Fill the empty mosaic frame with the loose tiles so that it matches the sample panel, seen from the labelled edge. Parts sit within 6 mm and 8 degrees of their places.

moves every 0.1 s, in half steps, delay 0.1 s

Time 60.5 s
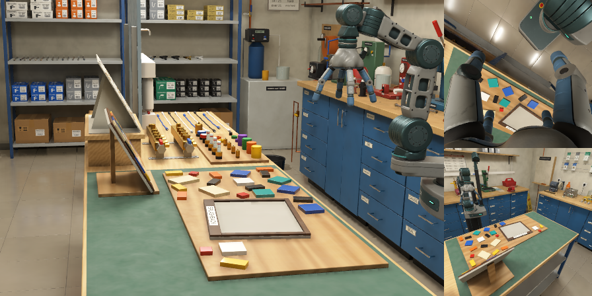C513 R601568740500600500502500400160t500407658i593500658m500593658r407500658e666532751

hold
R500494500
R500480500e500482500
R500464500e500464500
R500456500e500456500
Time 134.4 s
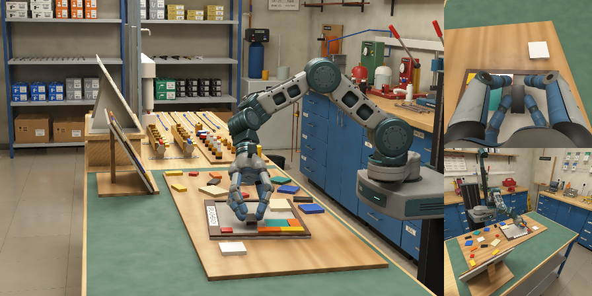C513 R523627624507576436424546547041t500471658i530500657m500530658r470500657e573545683

R501516498r508500498
R501512496t500494500i506500500m500498497r502500498
Rt500490500i510500500m500503498r496500498
R500496500501500498500i509500500m500505498r495500498
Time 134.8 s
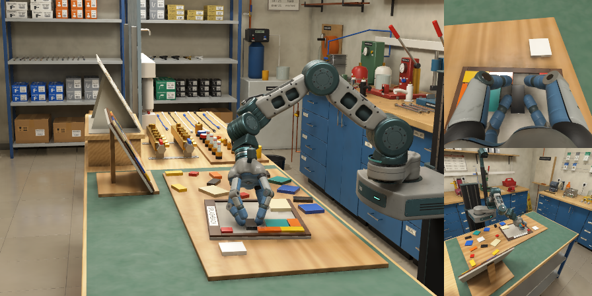C513 R523631624507576436424546546042t500470658i530500657m500530657r469500658e572546682

R496492499502500486500m500505499r494500499
R495490497503500472500t500501500i500500501m500503500r497500501
R497494497504498470500i499500500m500503501
R504496499502498476500m500502502
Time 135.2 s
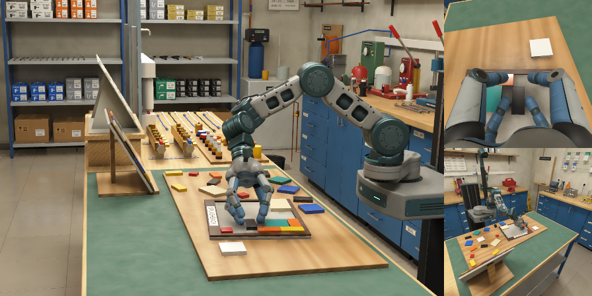C513 R522629624515576437429553547055t500461658i539500657m500536656r464500656e566548683

R526498503502500486500r500500501
R542500505
R537498501
R516500500
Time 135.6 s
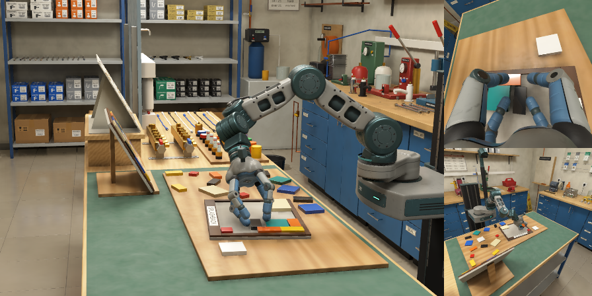C513 R527629624524575438436560548055t500463658i538500657m500538658r463500657e564549684

Rm500499500
R502500501
hold
R502500501
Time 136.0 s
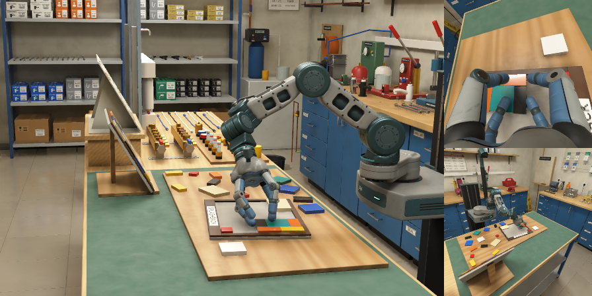C513 R529629624524575438436560548055t500463658i538500657m500538658r463500657e566548684

hold
Rm500499499
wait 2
R492484500
R485470500
